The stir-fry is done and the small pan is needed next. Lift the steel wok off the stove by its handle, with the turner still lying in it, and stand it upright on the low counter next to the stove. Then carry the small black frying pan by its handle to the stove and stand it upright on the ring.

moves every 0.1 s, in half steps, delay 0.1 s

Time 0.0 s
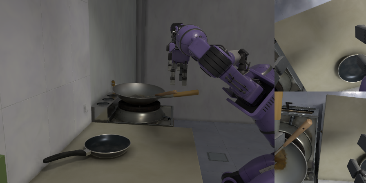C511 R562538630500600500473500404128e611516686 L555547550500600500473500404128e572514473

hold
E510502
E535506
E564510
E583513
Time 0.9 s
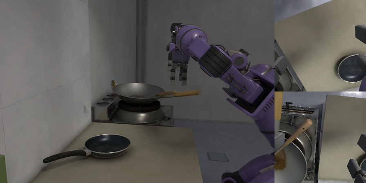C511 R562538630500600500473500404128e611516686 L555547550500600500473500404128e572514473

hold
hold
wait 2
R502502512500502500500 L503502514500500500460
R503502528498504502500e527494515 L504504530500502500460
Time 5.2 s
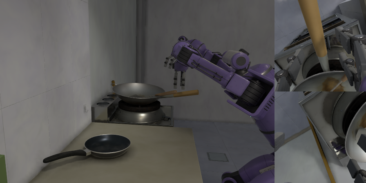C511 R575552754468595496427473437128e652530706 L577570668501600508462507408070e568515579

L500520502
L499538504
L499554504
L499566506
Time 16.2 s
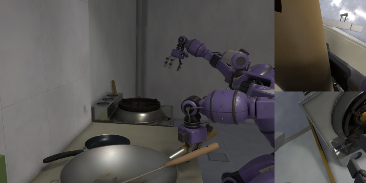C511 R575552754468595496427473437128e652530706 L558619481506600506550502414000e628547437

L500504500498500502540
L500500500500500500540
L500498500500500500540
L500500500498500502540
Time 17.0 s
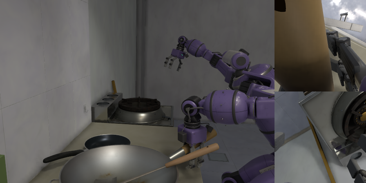C511 R575552754468595496427473437128e652530706 L558619481505600505550502414042e628547437

hold
hold
hold
hold
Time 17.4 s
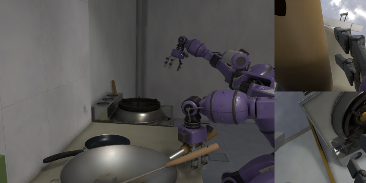C511 R575552754468595496427473437128e652530706 L558619481505600505550502414067e628547437

hold
L502502498
hold
hold
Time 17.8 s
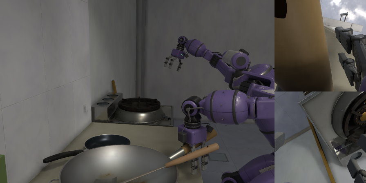C511 R575552754468595496427473437128e652530706 L558619481505600505550502414070e628547437

L500490500
L500474500
L500446498e506506499
L500420498e504506499
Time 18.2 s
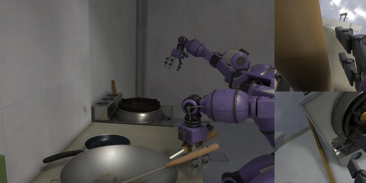C511 R575552754468595496427473437128e652530706 L558615480505600505550502414070e629547437

L498404498e494496501
L498396498e492480502
L498392498e485470505
L494394501e479464506
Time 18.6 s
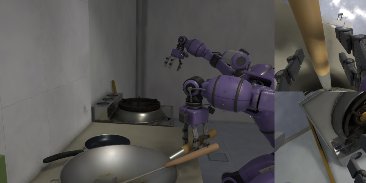C511 R575552754468595496427473437128e652530706 L558593480505600506550502414070e628544437

L474404505496500501500e461464508
L451424511493498505500e443460513
L423466521492496510500
L403502527488494512500
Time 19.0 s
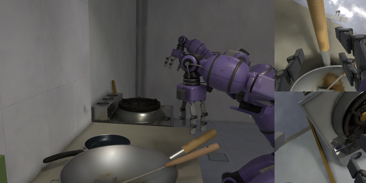C511 R575552754468595496428473437128e652530706 L550575481502600502551501414070e617536440

L393518529487494515500
L392522529487496517500
L393522529487496519500
L393522529487494519500
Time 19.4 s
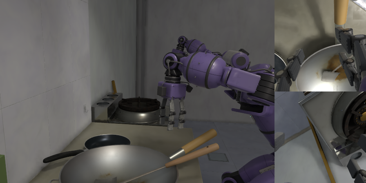C511 R575552754468595496427473437128e652530706 L528578487492599493554498416070e599533446

L393522529487494517500
L393524529487494517500
L393522529487496519500
L393522529487496519500e428502550
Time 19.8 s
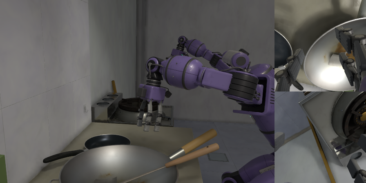C511 R575552754468595496427473437128e652530706 L505583494481597483558497419070e582534455

L393522529487494519500e429500556
L393520529487494519500
L393522529487496517500
L393522529487496517500
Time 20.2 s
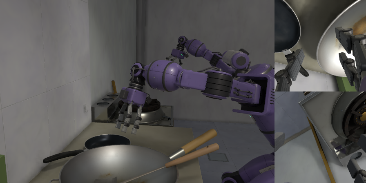C511 R575552754468595496427473437128e652530706 L482588500471592473562497422070e566535469

L393522529485496519500
L393522529485494519500e442520580
L393524527487496519500e442520589
L396528522487496517500e452524591
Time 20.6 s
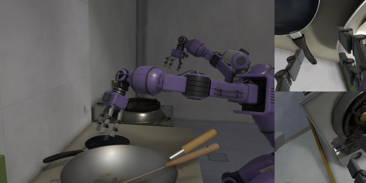C511 R575552754468595497427473437128e652530706 L458592506462585463566496425070e552540487

L408538509489496514500
L422542499492498512500
L449538489
L473526489
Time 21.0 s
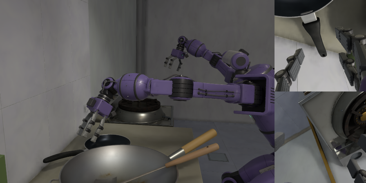C511 R575552754468595496427473437128e652530706 L440601507457579456568497427070e545547503

L488514492
hold
L500500500498500502500
L500500500
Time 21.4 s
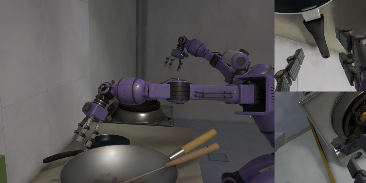C511 R575552754468595496427473437128e652530706 L438603506455578456568497426070e545549504

hold
L500502500500500500490
L495508497
L490516492
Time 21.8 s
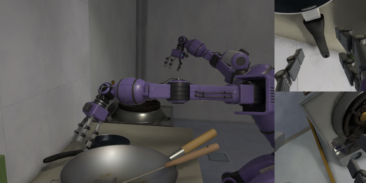C511 R575552754468595496427473437128e652530706 L438604505455578456568497426070e544549504

L485528485
L477536478
L477536478
L482532483
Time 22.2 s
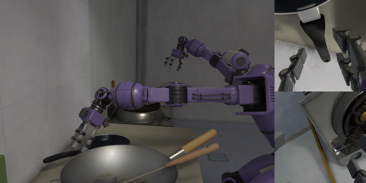C511 R575552754468595496427473437128e652530706 L433611501455578456568497427060e543555510

L483526485
L483526485
L484522489
L490516492e496526566
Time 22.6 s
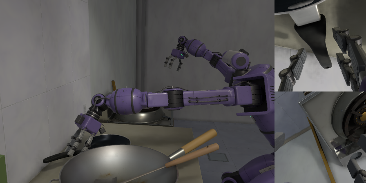C511 R575552754468595496427473437128e652530706 L430616498455578456568497426060e541562521

L497510494e499514539
hold
hold
L500498502500500500460
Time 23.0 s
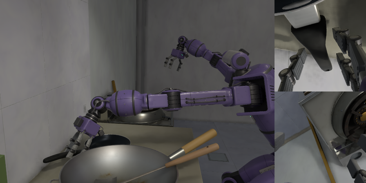C511 R575552754468595496427473437128e652530706 L429618497455578456568497426060e541564526

L500500502500500500460
L500500500500500500460
hold
hold
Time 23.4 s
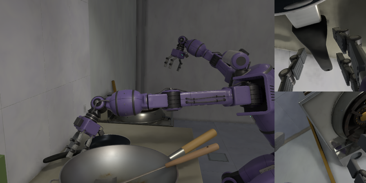C511 R575552754468595496427473437128e652530706 L429618497455578456568497426053e541563525

L500500500500500500460
L500500500500500500464
hold
hold
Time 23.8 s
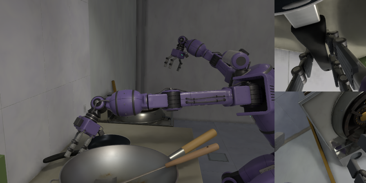C511 R575552754468595496427473437128e652530706 L430618497455578456568497426028e541563525

hold
hold
hold
L498494502e501490475
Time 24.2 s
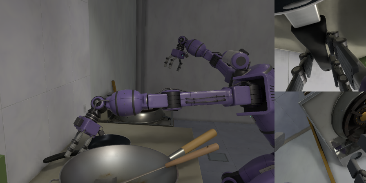C511 R575552754468595496427473437128e652530706 L430618497456578456568497427028e541563526

L501486504e504480448
L509474504e506468434
L518464507
L522456508
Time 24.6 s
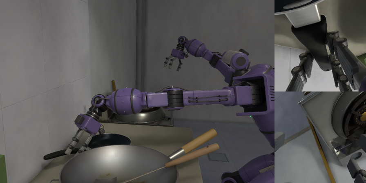C511 R575552754468595496427473437128e652530706 L431613498454576455568497426028e542558513

L520458508
L513470506
L507482505
L505492503
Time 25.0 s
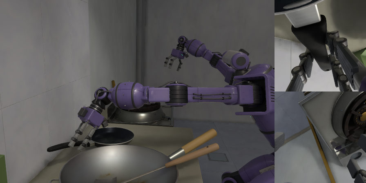C511 R575552754468595496427473437128e652530706 L434607500454577455568497426028e544553507

hold
L502498500504500497500
hold
R500500498498502500460 L502498502503500495500
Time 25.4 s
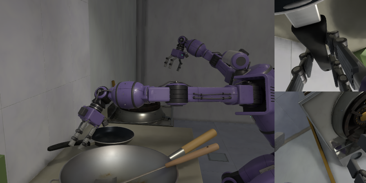C511 R575552754468595496427473437128e652530706 L434606500454577456568498426028e544552507

R496502489496504501460 L507498507
R491504475496506499460 L515496513
R487508452491512496500 L527496523502498498500
R478512429484520493500 L540496537504496497500
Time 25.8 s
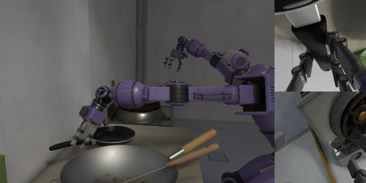C511 R573553748469595494423472442118e653531706 L437606503455577455568497427028e544551504

R472516416480524494460 L553496551504496497500e512476469
R470518406478526494469 L563496561503496495500e508476478
R469518402478526492500 L572496568503492495500e509480484
R467518402478526492500 L577498571503492495500e503484493
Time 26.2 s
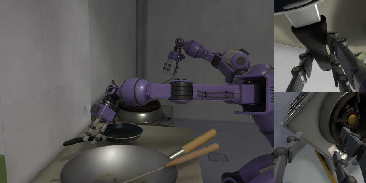C511 R567556728473595486412470463070e655531706 L450606515457577454571498430028e547547498

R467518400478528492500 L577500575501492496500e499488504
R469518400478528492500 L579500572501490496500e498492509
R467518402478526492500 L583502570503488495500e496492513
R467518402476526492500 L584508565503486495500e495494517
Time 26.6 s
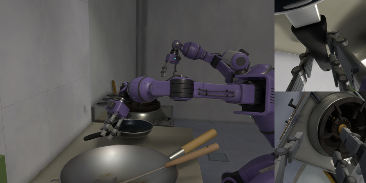C511 R559561706475594477405472487070e653532706 L467606531460577450576497435028e547544499

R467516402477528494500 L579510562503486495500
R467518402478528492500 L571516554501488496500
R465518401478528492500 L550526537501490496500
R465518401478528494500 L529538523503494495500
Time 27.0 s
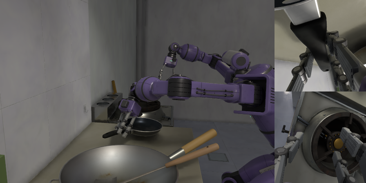C511 R552565684475591467403477512070e648532706 L482610542466578447582497442025e545546503

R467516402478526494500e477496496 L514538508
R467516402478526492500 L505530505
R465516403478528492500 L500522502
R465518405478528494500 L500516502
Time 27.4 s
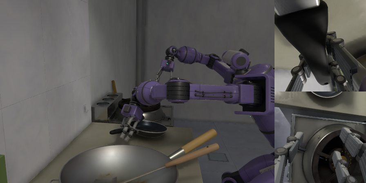C511 R545568662472587459407487535070e642532705 L484617543467578447582496443015e544549505

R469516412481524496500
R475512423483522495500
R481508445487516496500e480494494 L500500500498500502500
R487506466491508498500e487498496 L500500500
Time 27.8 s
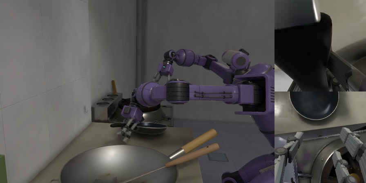C511 R539571645469583454414496551070e636532704 L484618543467578447582497443000e544550505

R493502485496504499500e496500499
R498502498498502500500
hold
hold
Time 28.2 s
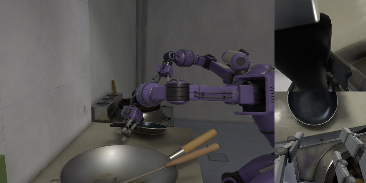C511 R538572644468582452415498553070e635532704 L484618543467578447582497443000e544550504

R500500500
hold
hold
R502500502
